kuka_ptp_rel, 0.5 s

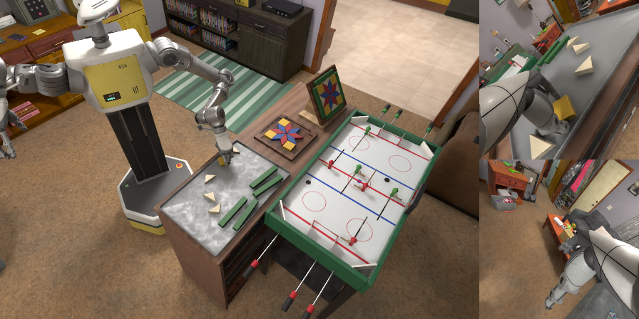R joints 90 115 -55 134 -85 89 -113, 376 -368 437, -1 0 -100, 91 -42 0, 104, tips 9 -10 133, 25 112 135, 7 113 135, -11 113 131. L joints -8 51 -25 134 14 -70 46, 451 332 24, 1 0 -100, -100 4 -1, 34, tips 13 -16 135, 16 -86 136, 7 -47 80, -11 -43 71. Torso joints 746. Base. Camera 1293 -21 1129, -56 30 -77, 46 89 0

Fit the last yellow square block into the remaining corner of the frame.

L: GRIP(14.5)
L: SET_thumb({thumb_x 1.4, thumb_y -9.8, thumb_z -1.5})
L: SET_index({index_x 0.4, index_y 8.8, index_z -0.9})
L: SET_middle({middle_x 0.0, middle_y 0.0, middle_z -4.1})
L: SET_ring({ring_x 0.0, ring_y 0.0, ring_z -3.1})
